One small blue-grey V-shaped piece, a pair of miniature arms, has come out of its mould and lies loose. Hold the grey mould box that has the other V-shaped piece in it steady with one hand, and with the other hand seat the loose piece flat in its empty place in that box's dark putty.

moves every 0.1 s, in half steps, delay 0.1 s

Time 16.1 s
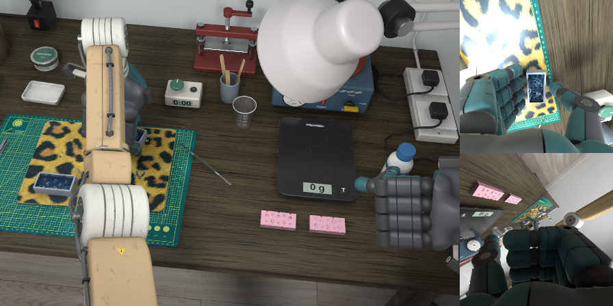C553 R562669352410537524458447426041t500404681i543471618m514471618r486471618l457471618e651707292 L451704419499600505532496595055t500542680i543462684m514462684r486462684l457462684e461657335

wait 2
Lt500495500i500505500m500505500r500505500l500505500
hold
Lt500495500i500505500m500505500r500505500l500505500
Lt500495500i500505500m500505500r500505500l500505500
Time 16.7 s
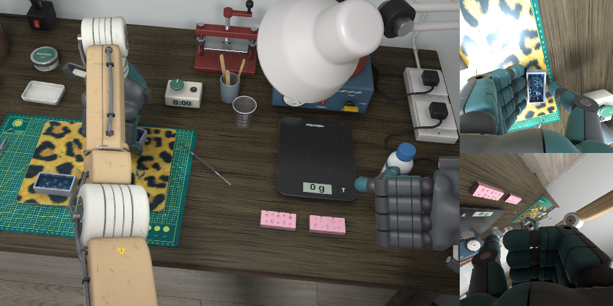C553 R562669352410537524458447426041t500404681i543471618m514471618r486471618l457471618e651707292 L451704419499600505532496595048t500539680i543466684m514466684r486466684l457466684e462657335

Lt500495500i500505500m500505500r500505500l500505500
Lt500495500i500505500m500505500r500505500l500505500
Lt500495500i500505500m500505500r500505500l500505500
Lt500499500i500505500m500505500r500505500l500505500
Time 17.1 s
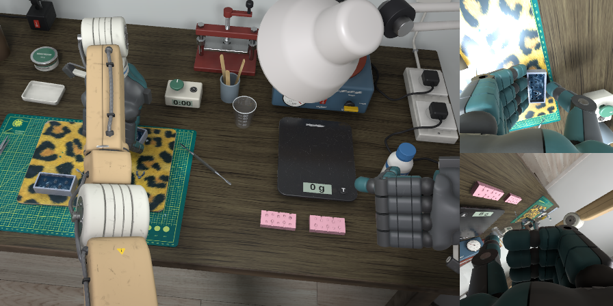C553 R562669352410537524458447426041t500404681i543471618m514471618r486471618l457471618e651707292 L451704419499600505532496595038t500535680i543471684m514471684r486471684l457471684e462657335

Li500505500m500499500r500500499l500501500
Li500506500m500499500r500499500
L503498490t500499500l500499500
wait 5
Lt500494498i500503499m500503499r500503499l500503499
Lt500489497i500505499m500505499r500505499l500505499
Lt500485496i500507498m500507498r500507498l500507498
hold
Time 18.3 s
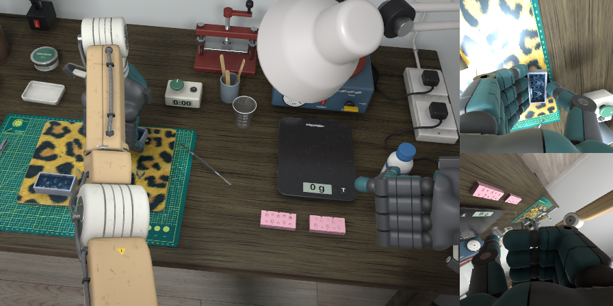C553 R562669352410537524458447426041t500404681i543471618m514471618r486471618l457471618e651707292 L452704419499600505532496595036t500534680i543473684m514473684r486473684l457473684e462657335

hold
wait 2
L504476488
L503456490
L504454493508508502500
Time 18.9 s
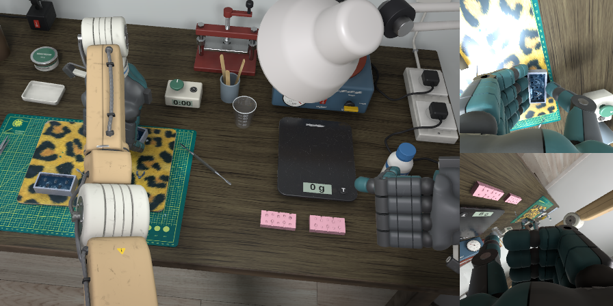C553 R562669352410537524458447426041t500404681i543471618m514471618r486471618l457471618e651707292 L452703419499600504532496595035t500534680i543473684m514473684r486473684l457473684e462656335

L505468489512516504500
L504484488514522507500
L506486492518528509500
L509490491518532509500
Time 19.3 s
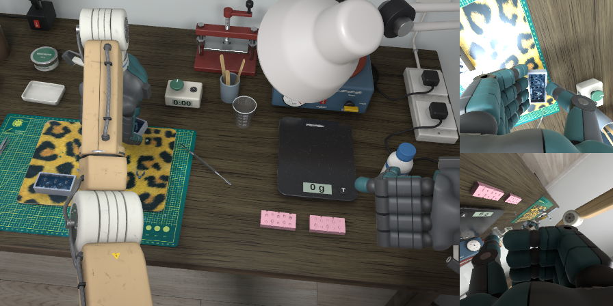C553 R562669352410537524458447426041t500404681i543471618m514471618r486471618l457471618e651707292 L452696418497599512542490590035t500534680i543473684m514473684r486473684l457473684e458662333

L509492491516532508500
L508492493513532509500
L508494493513532509500
L508492493512532508500
